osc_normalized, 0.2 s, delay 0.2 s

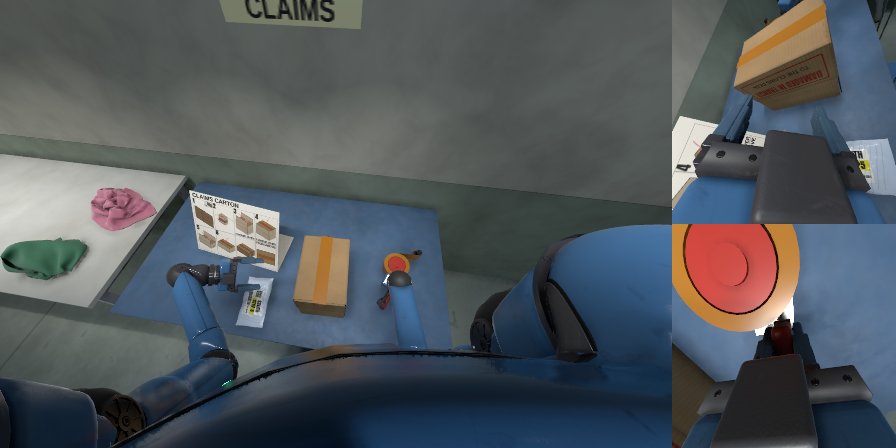R 352 -312 49, 21 -19 -96, -70 -71 -2, 26. L 445 193 227, 2 -89 -46, -71 31 -63, 85. Base. Head -12 56. Camera 100 -15 980, 55 -12 -83, -21 -98 0

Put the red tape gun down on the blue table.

[0.000, 0.001, -0.087, 0.003, -0.004, 0.001, 1.00, -0.007, 0.010, 0.001, -0.006, -0.004, 0.002, -0.81, 0.000, 0.000, 0.000, 0.000, 0.000]
